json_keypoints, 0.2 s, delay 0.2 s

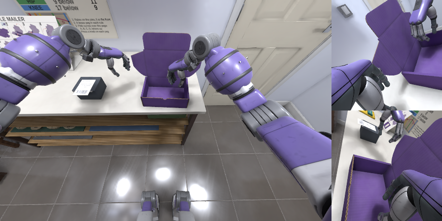R 581 -50 107, -4 -5 -100, 60 80 -7, 28, tips 15 26 124, 21 68 125, 4 68 125, -13 69 122. L 635 219 141, 8 -8 -99, -71 70 -12, 45, tips 15 -17 124, 21 -76 125, 4 -77 125, -12 -77 121. Base. Head 0 56. Camera 158 1 491, 56 0 -83, 0 -100 0
{"right": {"points": [585.8, -44.0, 227.0, 566.9, -69.4, 108.8, 595.3, -31.4, 105.7], "thumb": [15.2, 25.7, 123.9], "index": [21.2, 68.2, 124.9], "middle": [3.6, 68.2, 125.0], "ring": [-12.5, 68.8, 121.8]}, "left": {"points": [624.8, 228.3, 260.5, 612.0, 241.2, 137.6, 657.6, 196.2, 145.0], "thumb": [14.8, -16.9, 124.2], "index": [21.1, -76.2, 125.3], "middle": [3.6, -76.7, 125.2], "ring": [-12.4, -77.0, 121.5]}, "base": [0.0, 0.0, 0.000], "head": [0.001, 0.978]}

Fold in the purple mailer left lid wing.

{"right": {"points": [588.6, -4.3, 165.1, 562.1, -21.7, 47.0, 601.8, 3.7, 43.8], "thumb": [15.3, 25.7, 123.9], "index": [21.2, 68.3, 124.9], "middle": [3.6, 68.3, 125.0]}, "left": {"points": [660.4, 195.0, 261.3, 648.0, 203.2, 137.9, 701.7, 168.2, 147.2], "thumb": [14.8, -17.0, 124.2], "index": [21.1, -76.3, 125.3], "middle": [3.6, -76.6, 125.1], "ring": [-12.3, -77.1, 121.5]}}
